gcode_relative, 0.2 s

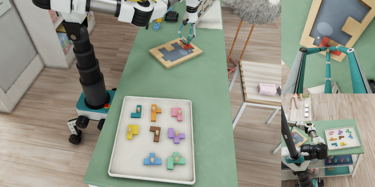R 609 187 857, 0 0 -100, -64 77 0, 7, tips 0 -10 198, 8 5 198, -9 5 198. Base. Camera 573 -977 1660, -15 65 -75, 98 19 -3

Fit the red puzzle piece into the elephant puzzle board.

G91 G1 X0.2 Y-0.2 Z-0.7 A0.0 B0.0 C0.0 S15.5
M100 (middle) 1.1 0.5 -0.1
